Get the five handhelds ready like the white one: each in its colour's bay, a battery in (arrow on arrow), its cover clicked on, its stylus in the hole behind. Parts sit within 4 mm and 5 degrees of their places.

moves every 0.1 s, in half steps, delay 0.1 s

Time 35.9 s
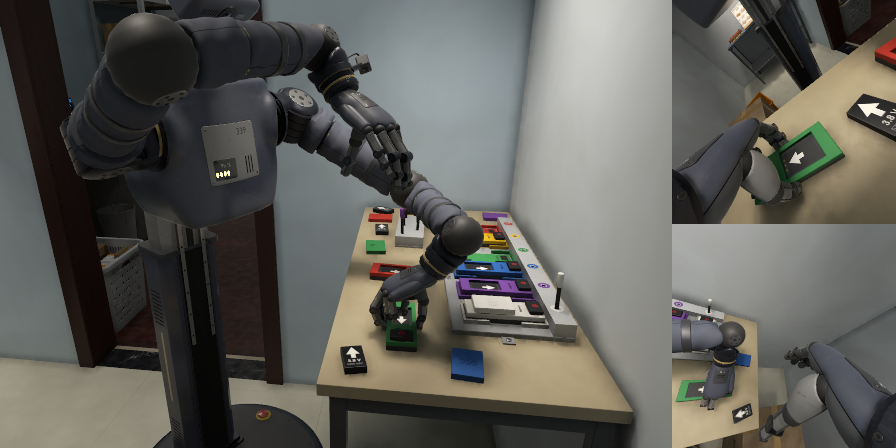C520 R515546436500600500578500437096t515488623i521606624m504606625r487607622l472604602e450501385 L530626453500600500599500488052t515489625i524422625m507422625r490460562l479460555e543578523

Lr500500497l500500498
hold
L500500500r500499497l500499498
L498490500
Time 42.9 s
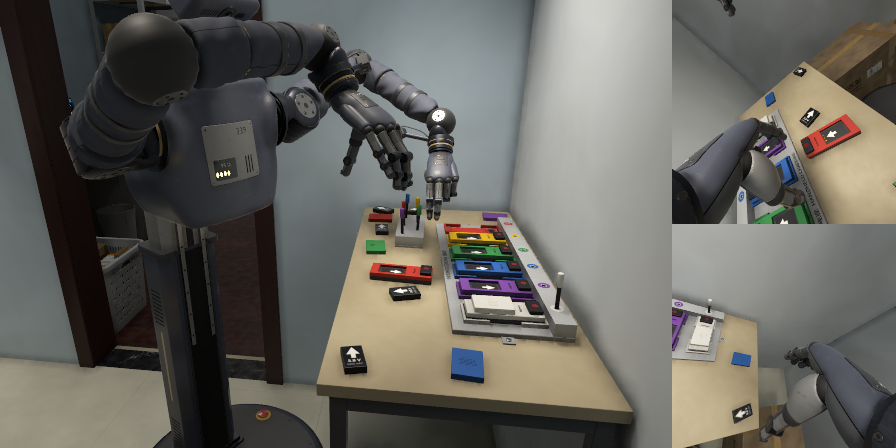C520 R515546436500600500578500437096t515488623i521606624m504606625r487607622l472604602e450501385 L558590526500600500514500599079t515500625i523406626m506406626r490460566l479461560e514509599

Ri501500500r500492501l500499501
Ri502500500m501500500r500462496l502480507
Rm502500500r502438470l505448498
Rm502500500r503449450l507439471
Ri501500500r503477453l505462452
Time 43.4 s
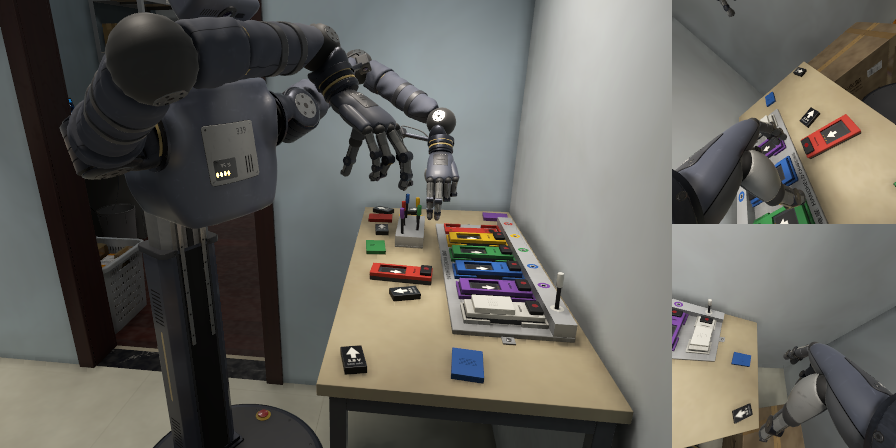C520 R515546436500600500578500437096t515488623i523606624m506606625r489544591l477550598e450501385 L558590526500600500514500599079t515500625i523406626m506406626r490460566l479461560e514510599

Rl502489465
Rr500500492l500501484
hold
Rr500500499 B500500502
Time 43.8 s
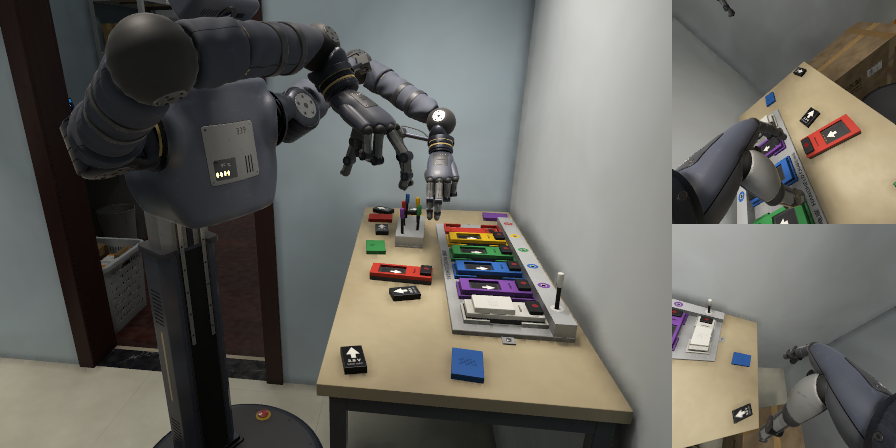C520 R515546436500600500578500437096t515488623i524605624m506606625r490540567l479539561e450501385 L558590526500600500515500599079t515500625i523406626m506406626r490460566l479461560e514510599

Rl500500499 B500500506
B500500513
B500500521
R500502502 B500500529
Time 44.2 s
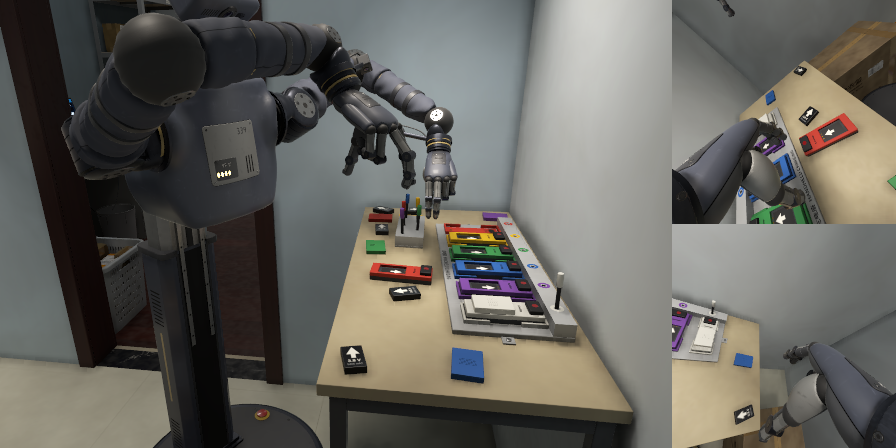C520 R517546440500600500580500440096t515488623i524605624m506606625r490540566l478539560e454501386 L557590531500600500511500599079t515500625i523406626m506406626r490460566l479461560e510510602

B500500535
L499502502 B500500541
B500500546
B500500552
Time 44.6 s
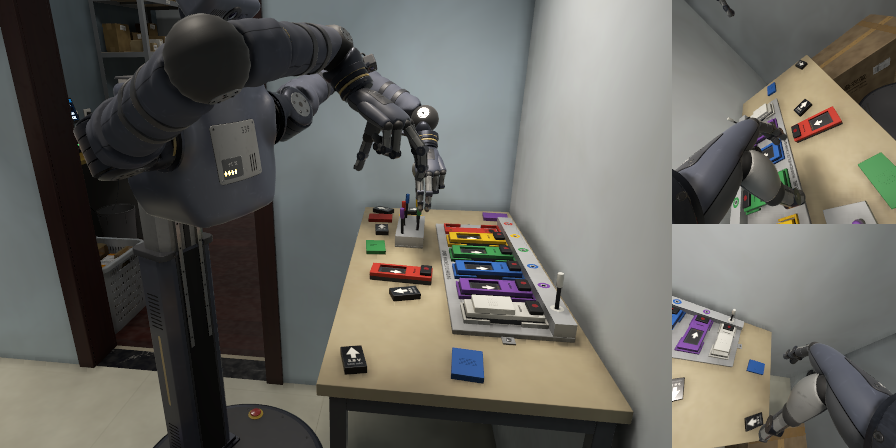C520 R523546450500600500586500449096t515488623i524605624m506606625r490540566l478539560e464501389 L553590545500600500501500600079t515500625i523406626m506406626r490460566l479461560e501509609

R500502502 B500500558
B500500563
B500500567
L499500502 B500500571
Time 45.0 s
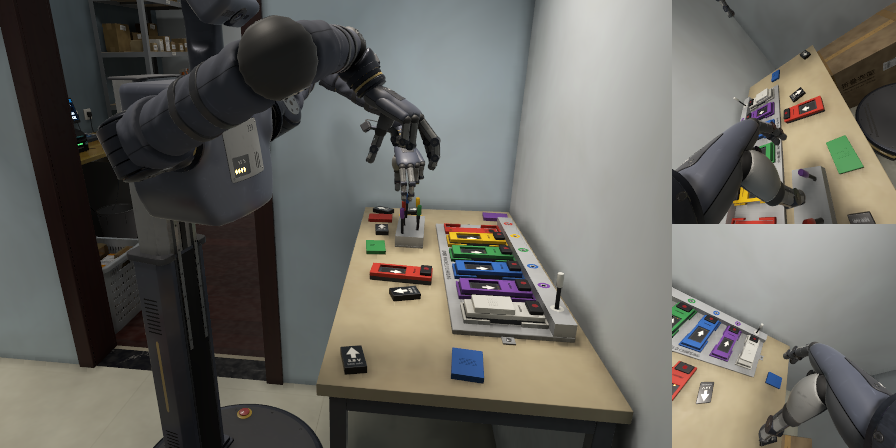C520 R530547469500600500594500465096t515488623i524605624m506606625r490540566l478539560e483501397 L543590567500600500482500598079t515500625i523406626m506406626r490460566l479461560e480509621

R498500500 B500500574
B500500577
B500500579
B500500582
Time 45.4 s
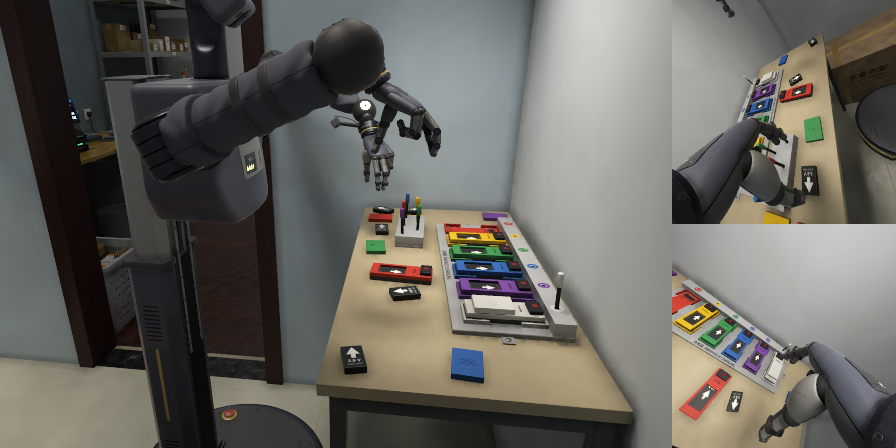C520 R534546494500600500599500488096t515488623i524605624m506606625r490540566l478539560e504501413 L524590593500600500460500592079t515500625i523406626m506406626r490460566l479461560e451509630

B500500583
B500500583
B500500583
B500500583
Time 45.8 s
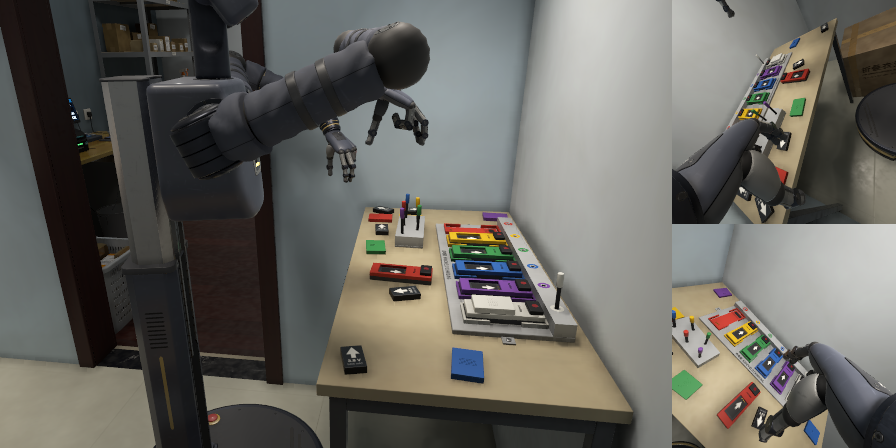C520 R531546525500600500599500516096t515488623i524605624m506606625r490540566l478539560e527501442 L493590617500600500436500577079t515500625i523406626m506406626r490460566l479461560e409509632

B500500582
B500500579
B500500576
B500500574
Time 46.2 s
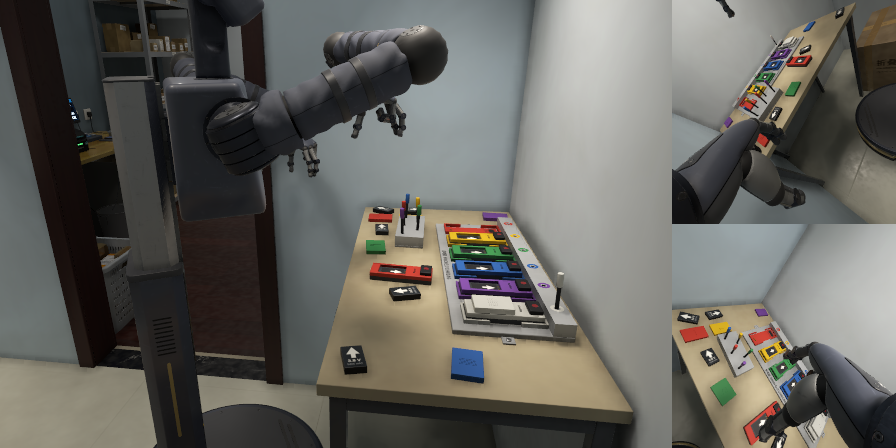C520 R523546548500600500593500537096t515488623i524605624m506606625r490540566l478539560e535501462 L466590629500600500421500561079t515500625i523406626m506406626r490460566l479461560e384509627

B500500571
B500500566
B499500561
B499500556
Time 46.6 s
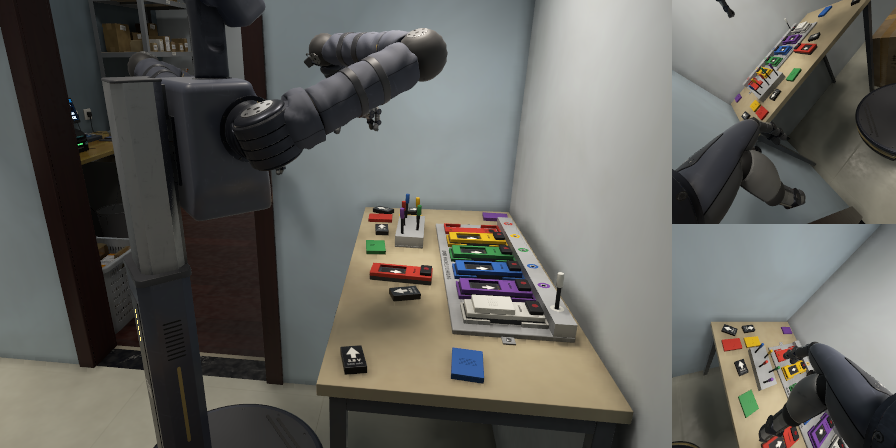C520 R509546569500600500582500558096t515488623i524605624m506606625r490540566l478539560e541501492 L435590635500600500409500541079t515500625i523406626m506406626r490460566l479461560e352509612

B500500551
R501502498 L502502500 B501500545
B500500539
B500500532
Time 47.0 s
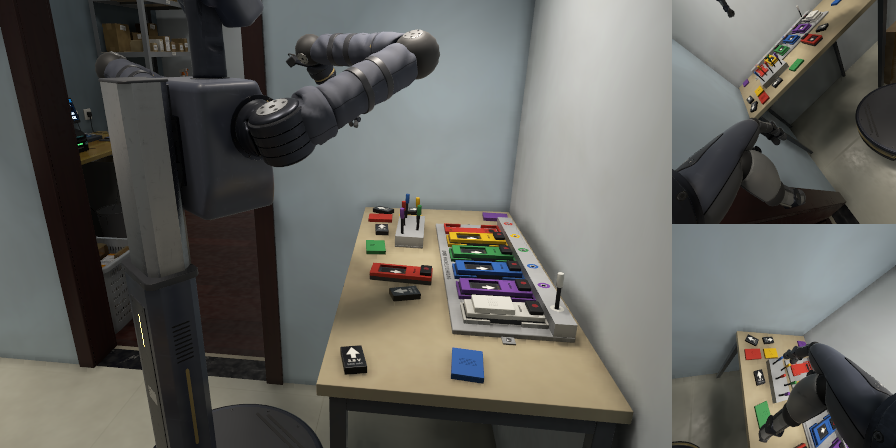C520 R498546580500600500573500569096t515488623i524605624m506606625r490540566l478539560e541501509 L415590635500600500404500528079t515500625i523406626m506406626r490460566l479461560e337509601

B500500526
L501500498 B500500519
B500500512
R503502497 L504502499
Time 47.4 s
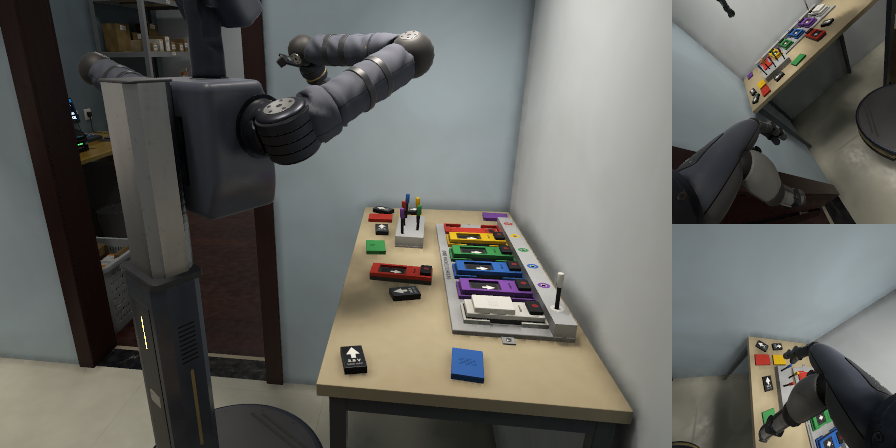C520 R493546585500600500568500573096t515488623i524605624m506606625r490540566l478539560e540501515 L407590634500600500402500522079t515500625i523406626m506406626r490460566l479461560e331509596

hold
R502502500
hold
hold
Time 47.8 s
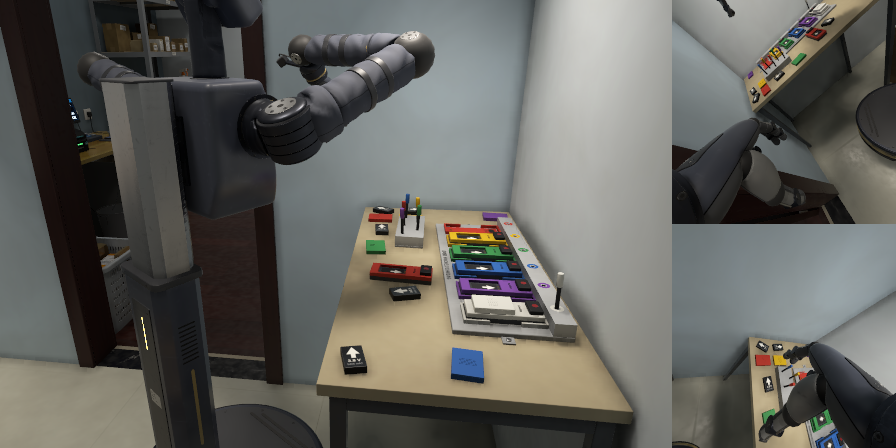C520 R493546585500600500568500573096t515488623i524605624m506606625r490540566l478539560e540502516 L407590634500600500402500522079t515500625i523406626m506406626r490460566l479461560e331510595

R503502495t500503501i500494501m500497500
R507502488500498500500t500511501i500492501m500488500
R521502468500494500500t500511501i500493500
R534502445500488500500t500505500i500495500m500495500
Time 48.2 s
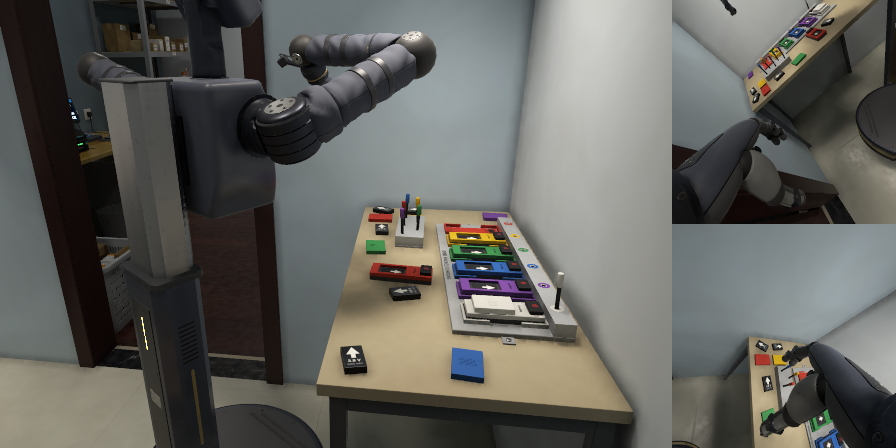C520 R495546582500600500567500574084t515497625i524597625m506596625r490540566l478539560e543502512 L407590634500600500402500522079t515500625i523406626m506406626r490460566l479461560e331510595

R549500420500484500500i500499500m500499500
R561500403500480500500t500506501i500496501m500496500r500500499l501500499
R567502394500478500500t500501500i500499500m501500500r499500500e552532354
R568502389498478500500t500506500i500497500m500498500r500500499l500500499
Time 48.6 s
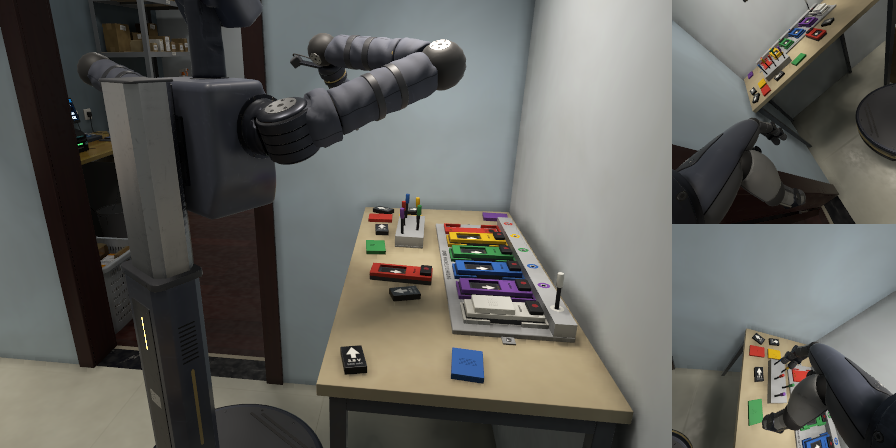C520 R508546562500600501555499583077t515501625i524593626m506593625r490540566l479539559e555508487 L407590634500600500402500522079t515500625i523406626m506406626r490460566l479461560e331510595

R568502389498478500500t500499500i500500499m500501500r500500501l500500501
R568504389498478500500i500501500l500500501
R570514389498478500500
R571530391498478500500
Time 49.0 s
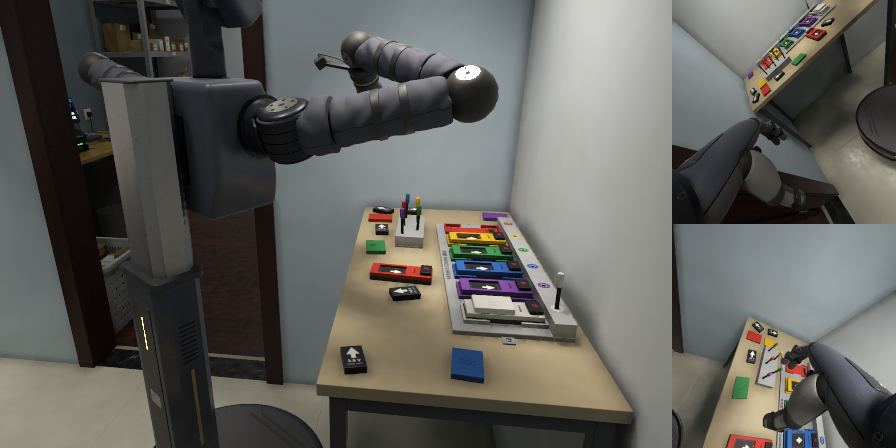C520 R521547541500600500542500591079t515500625i524594625m506594625r490540566l479539560e557517459 L407590634500600500402500522079t515500625i523406626m506406626r490460566l479461560e331510595

R567558394500478500500
R563582401500480498500l500500499
R549598420500484498500
R536606444500488500500e421524418 Le500500500
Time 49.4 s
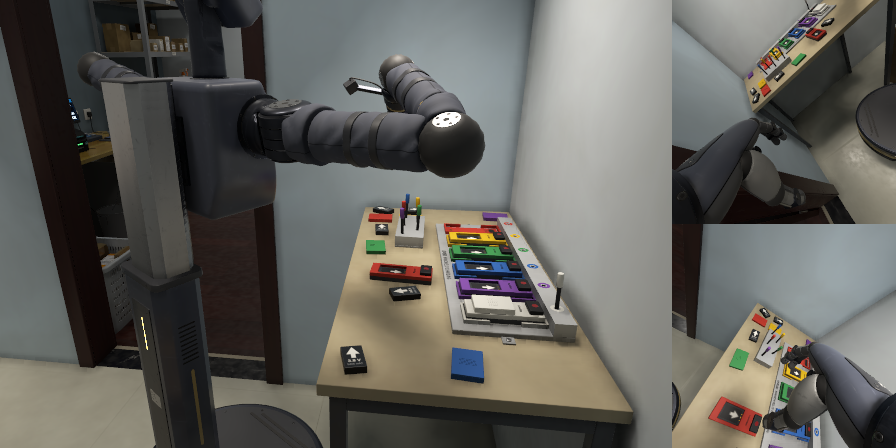C520 R535561518500600500528500596079t515500625i524594625m506594625r490540567l478539560e541532421 L407590634500600500402500522079t515500625i523406626m506406626r490460566l479461560e331510595

R521610468
R509610487500498498500
R503610495
R502608500
